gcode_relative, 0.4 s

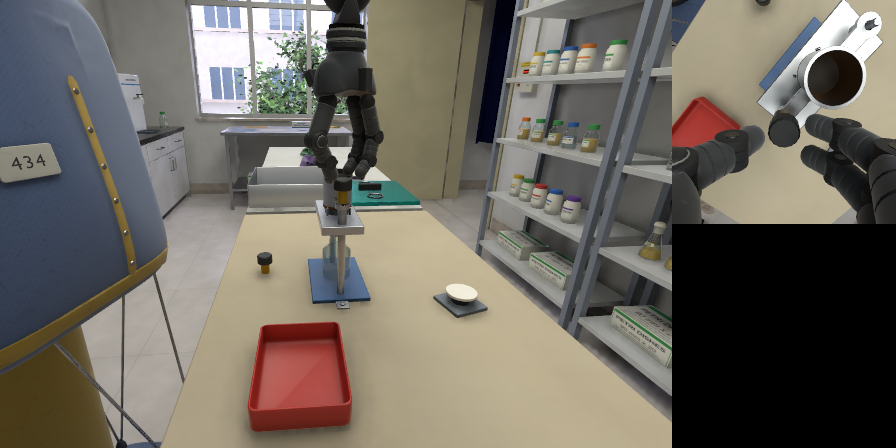R 507 189 251, 0 0 -100, 54 84 0, 34, tips 0 -29 176, 15 28 178, -15 27 178. Base. Camera 626 -398 368, -20 92 -34, 97 22 2

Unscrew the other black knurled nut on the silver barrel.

G91 G1 X0.4 Y0.8 Z-11.8 A0.0 B0.0 C0.0 S24.4
M100 (thumb) 0.0 1.6 0.1
M100 (index) 0.0 -8.0 0.0
M100 (middle) 0.0 -6.3 0.2
